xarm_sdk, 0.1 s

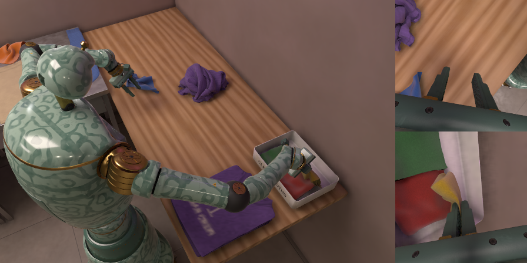R 638 -550 916, 60 -17 -78, 75 -21 62, 4. L 460 281 952, 26 -46 -85, -96 -12 -23, 40. Base. Camera -151 -732 1984, 46 45 -77, 67 -74 -3
right.set_servo_cartesian([638.0, -550.4, 916.3, 141.4, 0.1, 74.7])
right.set_gripper_position(29)
left.set_servo_cartesian([459.8, 280.7, 951.9, -164.6, -28.2, -90.1])
left.set_gripper_position(308)
base.move(0.0, 0.0, 0.0)

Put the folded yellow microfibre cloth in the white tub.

right.set_servo_cartesian([628.4, -546.3, 906.9, 142.7, 0.1, 75.1])
right.set_gripper_position(0)
left.set_servo_cartesian([459.7, 280.9, 951.9, -164.6, -28.2, -90.1])
base.move(0.2, -0.3, 0.0)
